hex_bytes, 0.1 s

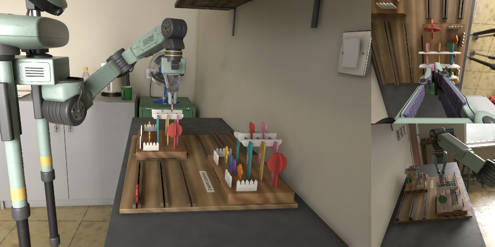R -42 189 1093, 0 100 0, -99 0 -11, 3. Base. Camera 386, 1 25 97, 100 -3 0

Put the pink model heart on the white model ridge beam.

80A802822800800800FFF800800800
